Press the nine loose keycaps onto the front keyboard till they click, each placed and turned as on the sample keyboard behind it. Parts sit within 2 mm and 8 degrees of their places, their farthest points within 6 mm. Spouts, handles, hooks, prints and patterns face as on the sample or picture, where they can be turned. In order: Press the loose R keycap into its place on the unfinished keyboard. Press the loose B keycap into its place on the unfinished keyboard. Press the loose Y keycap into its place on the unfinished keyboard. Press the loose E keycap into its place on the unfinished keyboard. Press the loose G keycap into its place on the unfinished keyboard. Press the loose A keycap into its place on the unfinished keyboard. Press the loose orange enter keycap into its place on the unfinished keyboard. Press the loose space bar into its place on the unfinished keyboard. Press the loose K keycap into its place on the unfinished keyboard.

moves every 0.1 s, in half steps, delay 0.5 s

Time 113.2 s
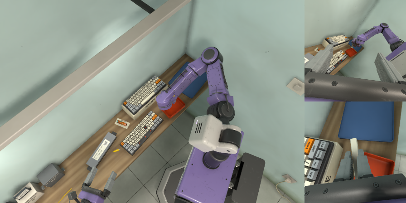C563 R523824426527572564592500460015e571741432 L445750298535514593587459473094e483747186

R423508383500518500500
R427512383500518500500
R429516381500516500500
R433520379500516500500
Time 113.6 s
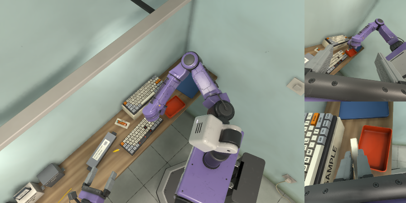C563 R509824408533572561588501452015e545742427 L445750298535514593587459473094e483746186

R437524383502514500500
R445530392502514498500
R458532416500510500500
R472530445500508500500
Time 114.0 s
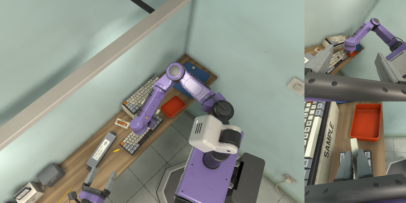C563 R496825389540572557582500443015e526747415 L445750298535514593587459473094e483747186

R487520471
R494512490
hold
hold
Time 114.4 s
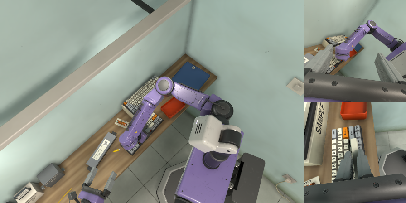C563 R486829370545570555577500437015e512753399 L445750298535514593587459473094e483747186

hold
R500506500
R502512500
R502516500
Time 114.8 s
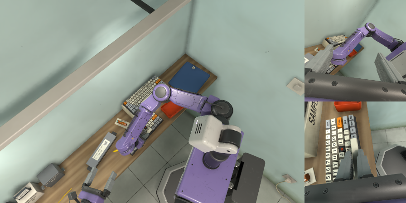C563 R484833365546570554576500435015e509757392 L445750298535514593587459473094e483747186

R502516500
R500512500
R500508500
hold
hold
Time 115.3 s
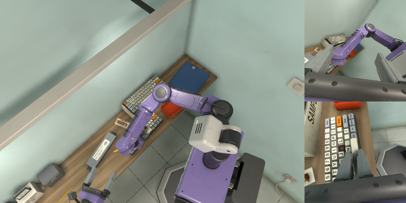C563 R484834365546571554576500435015e509758391 L445750298535514593587459473094e483747186

hold
R500500500500500500506
hold
hold
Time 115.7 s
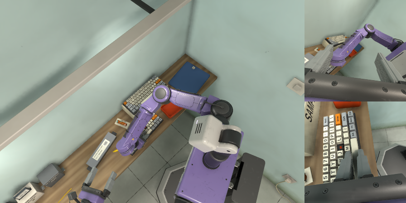C563 R484836365546571554576500435015e509760391 L445750298535514593587459473094e483747186

hold
R500496500
R500492498500500500479
hold
hold
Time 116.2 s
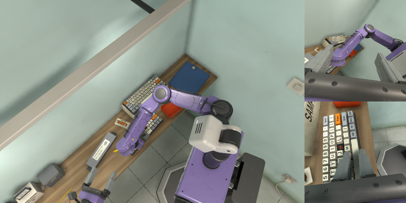C563 R483836365546571554576500435021e509760391 L445750298535514593587459473094e483747186

hold
hold
R500508502
R500516502
R502522504
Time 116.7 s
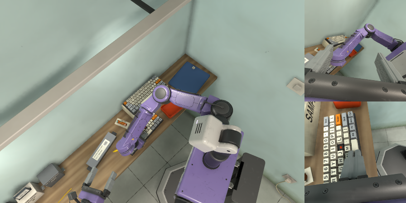C563 R483835364546571554576500435000e508759391 L445750298535514593587459473094e483747186

R502522504
R502526506
R504528508
R502530510
R504532510
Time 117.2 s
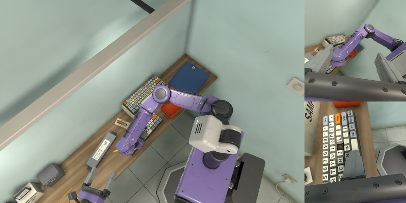C563 R483836364546571554576500434000e509760391 L445750298535514593587459473094e483747186

hold
R504532510
hold
hold
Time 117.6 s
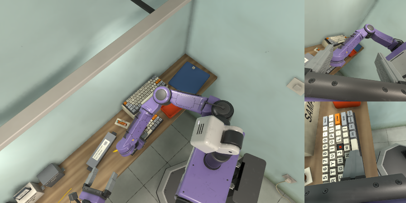C563 R484836364546570554575501434000e508760390 L446750297535514593587459473094e483747186

R502512506
R504492506
R519472529496500502500
R538452556494502504510
R559446583494502506508
R574454599494502506510
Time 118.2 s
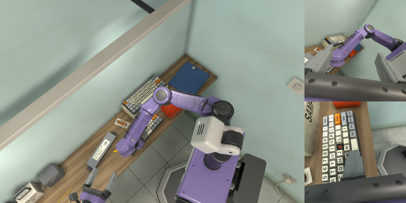C563 R483836364547570554575501434000e508760390 L446750297535514593587459473094e483747186

R579468611496502504500
R579476617496502504514
R579484619496502504500
R581486618496502502507
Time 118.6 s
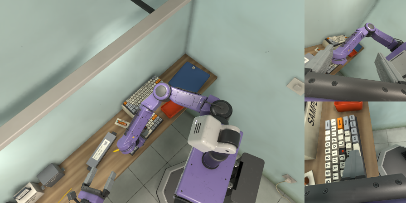C563 R486833368546571553576500434003e511757396 L444750298535514593587459473094e483747186

R583490618496502502500
R583492618496502502507
R583496620496502504500
R581498620496502504500
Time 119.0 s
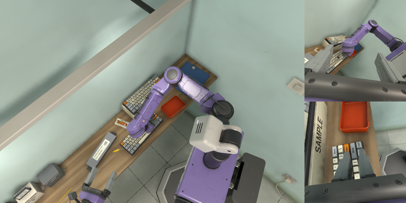C563 R498827386544574550575501434020e525751414 L445750298535514593587459473094e483747186

R581500620
R581500620498500502500
R583500620498502502500
R583500620498502502500
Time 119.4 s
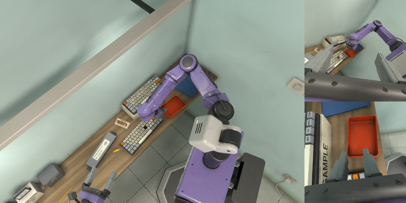C563 R511825406543577548574500433034e546746427 L445750298535514593587459473094e483747186

R583504620498502502500
R583506620498500502500
R583508620498500502500
R583510620498502502500e590532466
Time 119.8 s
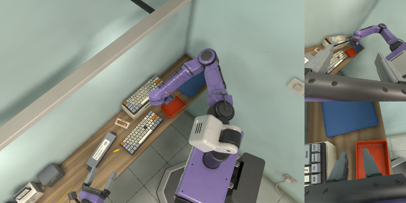C563 R525824426542579545573500432034e571745432 L445750298535514593587459473094e483747186

R583514622498502502500e572530465
R583516622e555520470
R581522622500500502500
R581528618500502502500
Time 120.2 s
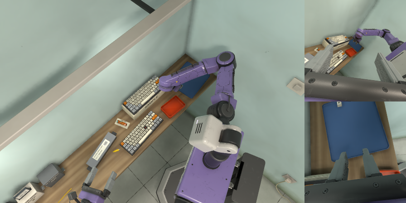C563 R538825445541581543573500431034e593750430 L445750298535514593587459473094e483747186

R579538613
R572544603
R553544578500500500500
R534538551
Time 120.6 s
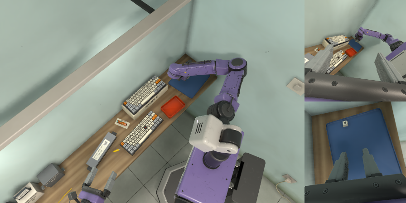C563 R551827465540582541572500430034e607755424 L445750298535514593587459473094e483746186

R517524527
hold
hold
hold
